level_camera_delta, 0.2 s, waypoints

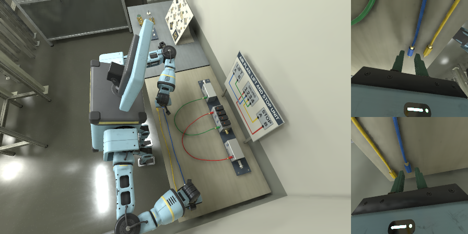R 101 1047 -67, 8 94 -34, 96 1 27, 28. L -82 1047 596, -7 95 31, -98 0 -22, 28. Base. Camera 1084, 1 90 43, 100 -1 0

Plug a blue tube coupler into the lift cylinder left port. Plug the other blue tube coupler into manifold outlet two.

R498519500500501500500 L498520499500500500500 B500500500
